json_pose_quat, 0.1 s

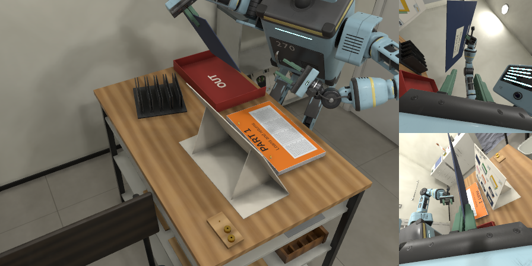R 597 -187 412, 10 84 -54, 77 -40 -49, 2. L 458 91 262, 15 -92 36, -60 20 78, 40. Base. Camera 1614 572 1020, -60 -45 -66, -60 80 0
{"right": {"position": [0.597, -0.187, 0.412], "rotation": [0.413, -0.801, -0.356, -0.246], "gripper": 0.002}, "left": {"position": [0.458, 0.091, 0.262], "rotation": [0.766, 0.554, -0.119, 0.303], "gripper": 0.040}, "base": [0.000, 0.000, 0.000]}

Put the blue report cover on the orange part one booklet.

{"right": {"position": [0.582, -0.137, 0.407], "rotation": [0.459, -0.798, -0.340, -0.192], "gripper": 0.000}, "left": {"position": [0.456, 0.089, 0.265], "rotation": [0.774, 0.540, -0.125, 0.307]}}
